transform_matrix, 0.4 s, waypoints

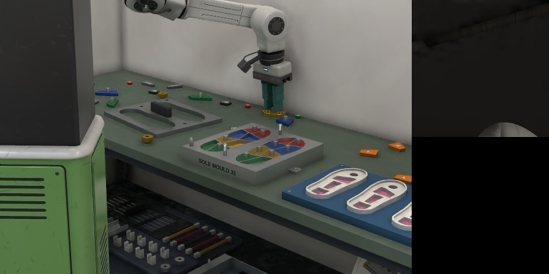R 724 -435 29, 9 -10 -99, -73 -68 0, 22. Base. Camera -972 -242 531, 94 -1 -33, 0 -100 1
matrix: 0.673 -0.734 0.093 0.724 -0.727 -0.679 -0.097 -0.435 0.134 -0.002 -0.991 0.029; gripper: 0.022
base: 0.000 0.000 0.000

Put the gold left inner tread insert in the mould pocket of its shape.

matrix: 0.673 -0.734 0.094 0.724 -0.727 -0.679 -0.098 -0.435 0.136 -0.002 -0.991 0.026
base: 0.000 0.000 0.001
